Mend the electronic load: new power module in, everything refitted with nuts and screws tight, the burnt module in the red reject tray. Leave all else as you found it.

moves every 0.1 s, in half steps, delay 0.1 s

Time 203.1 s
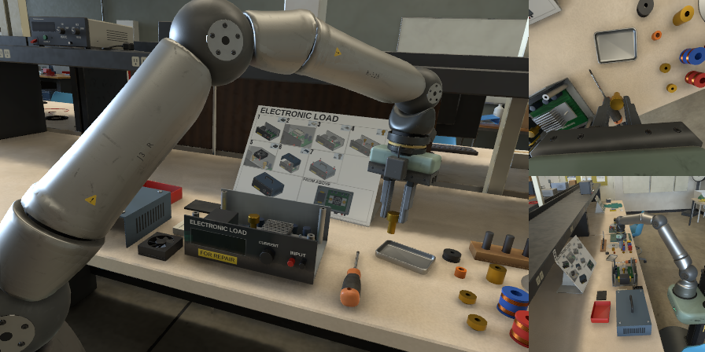C517 R565567401499600499574500433023e484494363

R501536497
R499518498500500500500
hold
hold
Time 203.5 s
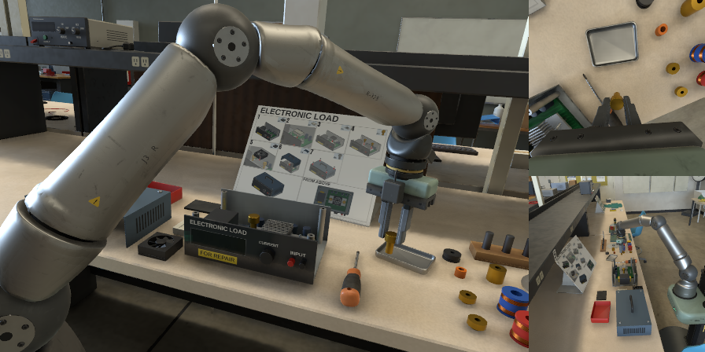C517 R565576401500600500573500431023e485496364

R500498500
R500502500
R500516500
R500534500
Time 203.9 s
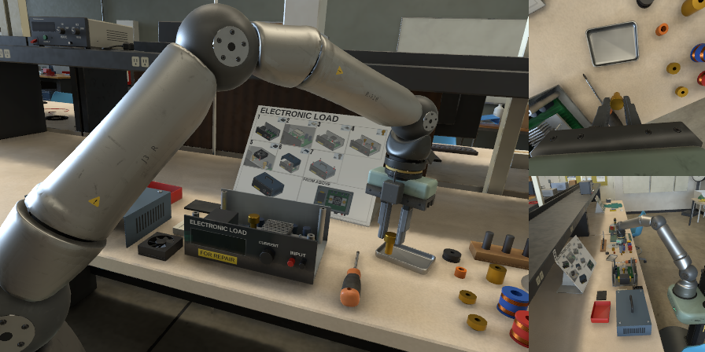C517 R565577401500600500573500431023e485496364

R500544500
R500546500
R500536500
R500524500
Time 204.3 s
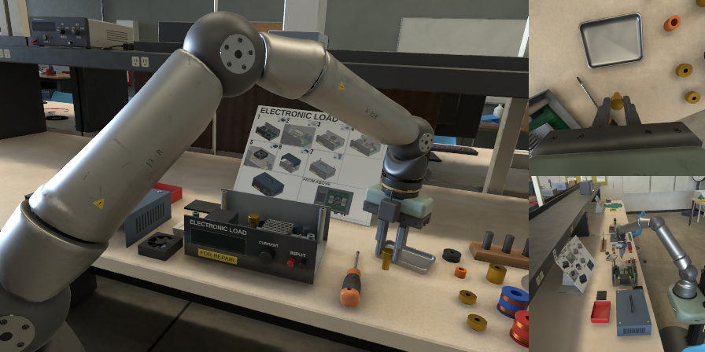C517 R565586401500600500573500431023e487497365

R500516500
R500514500
R500508500
R500504500500500500515
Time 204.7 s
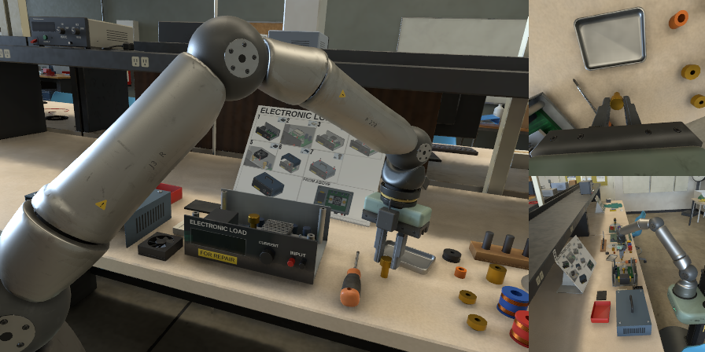C517 R565590401500600500573500431023e488498365

hold
hold
hold
hold
hold
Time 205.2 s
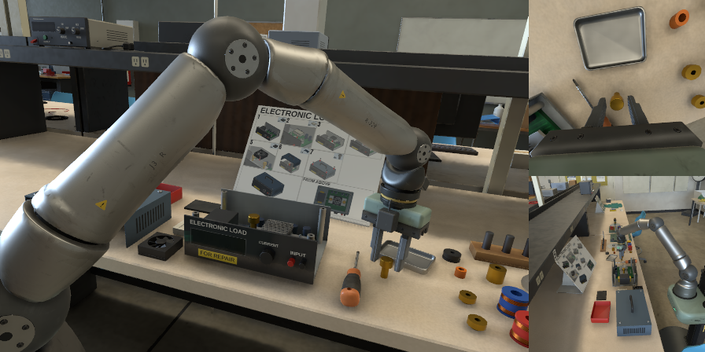C517 R565590401500600500573500431038e488499366

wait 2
R500474500
R500446500
R500422500
R497412502500506500500
